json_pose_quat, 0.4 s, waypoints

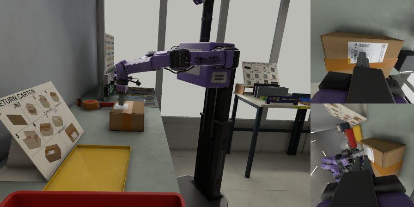R 535 -229 181, 32 88 -34, -12 -32 -94, 13. L 542 -58 131, 0 -20 -98, -42 -89 18, 0. Base. Camera 827 1063 438, -39 -88 -25, -92 39 5
{"right": {"position": [0.535, -0.229, 0.181], "rotation": [0.566, -0.806, 0.142, -0.100], "gripper": 0.013}, "left": {"position": [0.542, -0.058, 0.131], "rotation": [0.100, 0.972, -0.213, 0.022], "gripper": 0.000}, "base": [0.000, 0.000, 0.000]}

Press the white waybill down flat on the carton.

{"right": {"position": [0.534, -0.229, 0.181]}, "left": {"position": [0.548, -0.041, 0.114], "rotation": [0.100, 0.972, -0.214, 0.021]}, "base": [0.000, 0.000, -0.001]}
